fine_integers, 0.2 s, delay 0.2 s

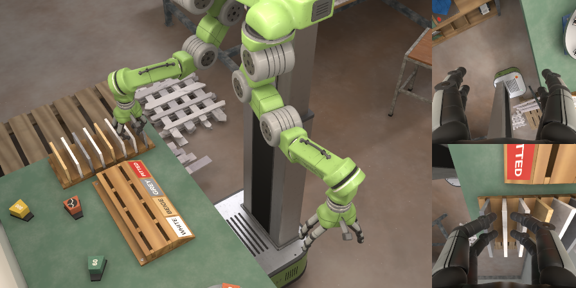R 370 -193 102, 0 -14 -99, 100 -1 0, 22, tips 18 -19 146, 18 19 146, -18 19 146, -18 -19 147. L 134 578 217, 0 0 -100, 91 -41 0, 126, tips 18 74 147, 18 -74 147, -18 -74 147, -18 74 147. Base. Camera 776 1119 1447, -34 -59 -73, -85 53 -4
37005,-19331,10240,21586,21447,-1542,2188,1842,-1917,14624,1842,1871,14644,-1842,1897,14647,-1842,-1913,14670,13427,57841,21684,26317,17089,-53,12610,1843,7400,14658,1842,-7408,14654,-1842,-7408,14653,-1842,7407,14654,0,0,0

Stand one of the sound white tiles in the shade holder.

37025,-19615,8389,21531,21378,-1514,875,1842,-1250,14623,1842,1086,14650,-1842,1112,14652,-1842,-1126,14674,13438,57843,21681,26322,17091,-50,12610,1843,7401,14657,1842,-7409,14653,-1842,-7410,14653,-1842,7409,14653,3,0,0
